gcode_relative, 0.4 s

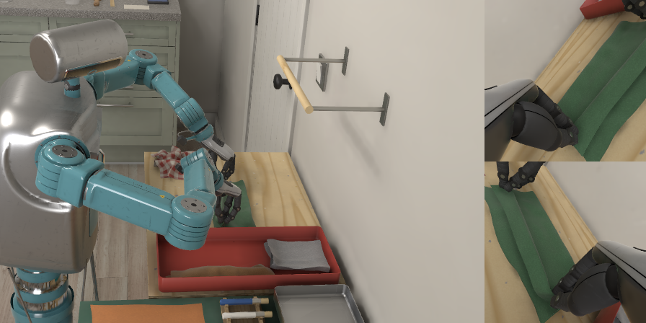R 498 -27 30, 0 0 -100, 90 43 0, 0, tips 14 37 125, 19 49 125, 4 48 126. L 513 192 29, 0 -1 -100, -95 31 -1, 0, tips 13 -40 125, 19 -46 124, 5 -50 126. Base. Camera 238 -1571 1019, 17 87 -46, 99 -15 8

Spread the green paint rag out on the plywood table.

T1 G91 G1 X-1.3 Y-0.5 Z-2.0
T2 G91 G1 X-1.0 Y0.5 Z-1.6
